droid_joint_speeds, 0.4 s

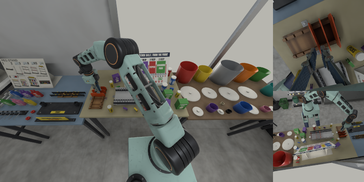R joints -29 53 23 70 -22 62 -25, 488 411 896, 0 -2 -100, 98 -18 0, 16. Torso joints 346. Base. Camera -4 130 1476, 62 -4 -78, -7 -100 0

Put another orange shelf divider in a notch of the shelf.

[-0.08, 0.14, 0.04, -0.25, -0.04, 0.12, -0.19, 0.88, 0.000, 0.000, 0.000, 0.000]
